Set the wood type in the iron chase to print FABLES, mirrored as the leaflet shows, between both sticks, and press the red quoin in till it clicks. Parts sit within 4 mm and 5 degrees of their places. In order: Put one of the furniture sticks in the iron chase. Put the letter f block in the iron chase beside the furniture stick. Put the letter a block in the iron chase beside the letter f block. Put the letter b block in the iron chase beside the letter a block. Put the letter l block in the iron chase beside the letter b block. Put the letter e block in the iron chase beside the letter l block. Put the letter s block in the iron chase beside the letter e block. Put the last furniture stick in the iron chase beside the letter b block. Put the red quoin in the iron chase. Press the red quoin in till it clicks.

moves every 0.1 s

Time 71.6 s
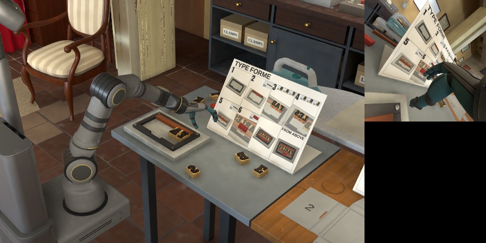C532 R526740624540592505591460507062t513502605i518577606m503577606e447669557

R545500480517530501500e528516505
R540500477517530502500
R536500474517530502500
R530500471517529503500
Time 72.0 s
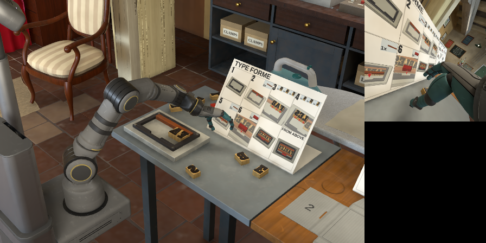C532 R541740615540591510587466464062t513502605i518577606m503577606e456674559

R525500469517529503500
R520501466517530504500
R515503466516530505500
R511506466516529505500
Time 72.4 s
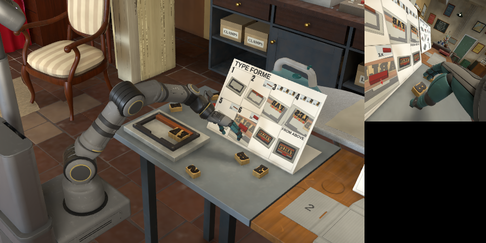C532 R548741603539591514568482429062t513502605i518577606m503577606e460677558

R508510467515527505500
R506512471513524505500
R503513478510519504500e510506493
R502512485507512503500
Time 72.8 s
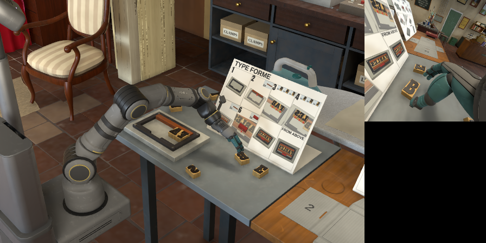C532 R549745594539590518545498411062t513502605i518577606m503577606e463679556

R501510492504507502500
hold
R500503499
hold
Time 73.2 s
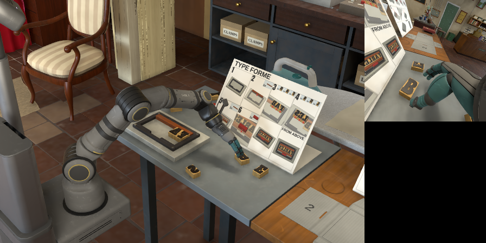C532 R550747592538591518541501409062t513502605i518577606m503577606e465680555

R500500500
hold
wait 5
R503503501
R508508501
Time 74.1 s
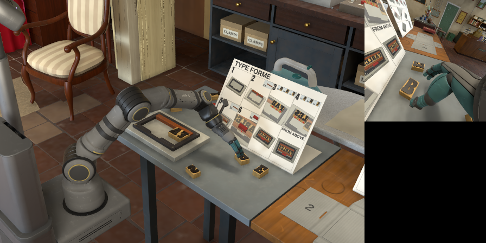C532 R550748592538591518541501409062t513502605i518577606m503577606e465680556

R513514502499500499500
R516519502
R515520503
R512520503
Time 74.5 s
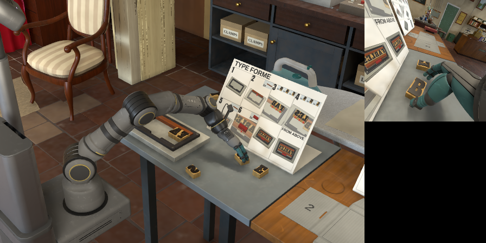C532 R555755593539591517541500409062t513502605i518577606m503577606e470685558

R507515502
R504509501
R501504501
hold
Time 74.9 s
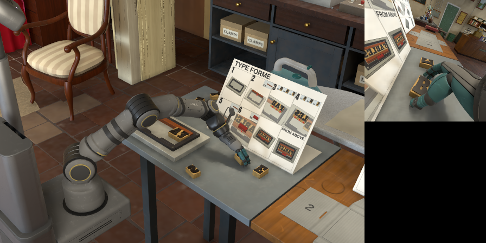C532 R557758594539590517541500409062t513502605i518577606m503577606e472688559

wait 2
Rt500502500i500499500m500497500
Rt500505500i500496500m500495500
hold
Rt500504500i500496500m500495500
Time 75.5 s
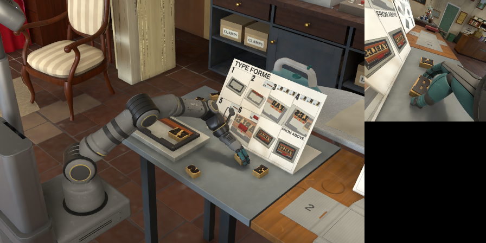C532 R557758594539590517541500409055t513505605i518574606m503573606e471688559

Rt500504500i500496500m500495500
Rt500504500i500496500m500495500
Rt500504500i500496500m500494500
Rt500499500i500496500m500499500
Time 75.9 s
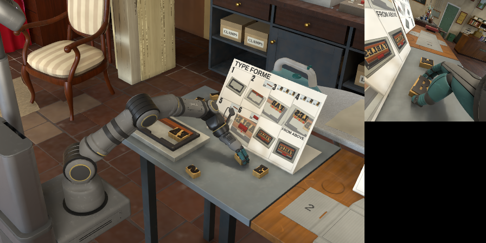C532 R557758594539590517541500409048t513508605i518569606m503568606e471688559

Ri500495500
Rt500501500i500500499m500498499
Rt500508500i500498500m500496499
Rt500514499i500495499m500495499
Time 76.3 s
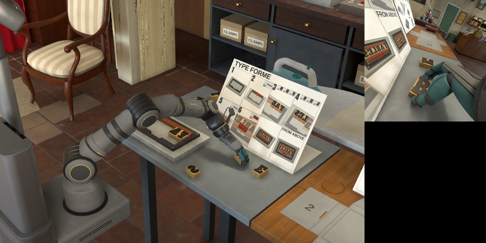C532 R557758594539590517541500409047t513507605i518568605m503567605e471688559

R501499500t501516498i500492499m500495499
R500494500
R499488501500499500500i499491499m500493499
R493479503
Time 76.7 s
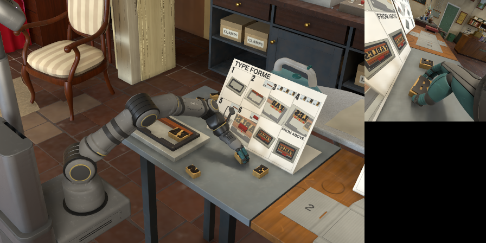C532 R557756594539590518542500409045t513509604i518567605m503567605e471687559

R485473507500498500500
R473469514500496500500
R462469520500495501500e477476495
R453475524500494501500
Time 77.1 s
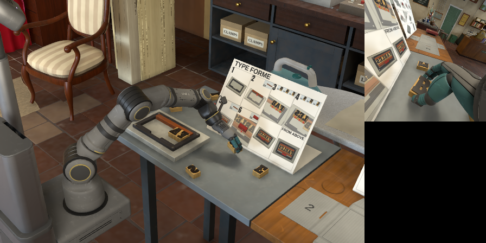C532 R548746598538590519546500411045t513509604i517567605m503566605e464680558

R447482527500493501500
R444490529499493501500
R442495531500493501500
R441499531500493501500
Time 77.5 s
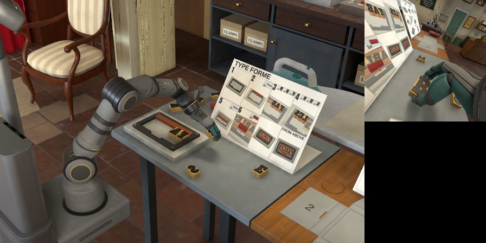C532 R528741609536591522553500415045t513509604i517567605m503566605e454673558

R441500531500492501500t499515498i500492499e479490503
R441500530500492501500e482493504
R442499530500492501500e484494505
R441498530500492500500e485495507
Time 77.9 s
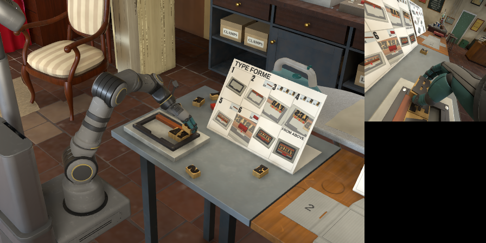C532 R506741620533591526561500421045t512509604i517567605m503567606e447669560

R442497530500493500500
R446496528500493500500
R452495525500494501500
R463495519500495501500
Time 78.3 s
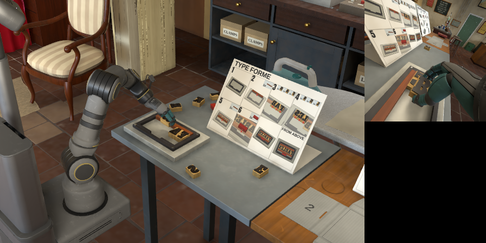C532 R486740631531590529568500427045t512509604i517567605m503567606e442668563

R475496513500497501500
R487498507500498500500
hold
hold
